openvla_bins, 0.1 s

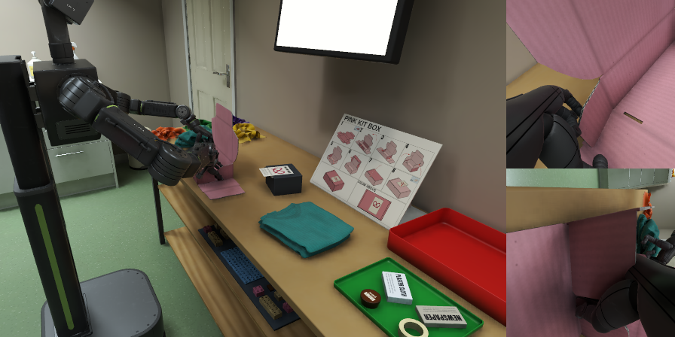R -133 36 1435, 58 58 57, -59 -19 79, 0, tips 14 31 104, 18 40 105, 3 39 104, -10 37 100, -22 38 91. L -224 -90 1674, 2 99 11, -100 2 -2, 32, tips 12 -9 91, 13 -70 92, 5 -36 60, -8 -34 55, -18 -33 50. Base. Camera 1379, 0 -92 -40

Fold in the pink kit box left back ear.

128 128 128 128 128 128 0 128 128 128 128 128 128 128 128 128 128 128 128 128 128 128 125 131 121 133 140 132 101 128 128 128 128 128 128 128 128 128 128 128 128 128 128 128 128 128 128
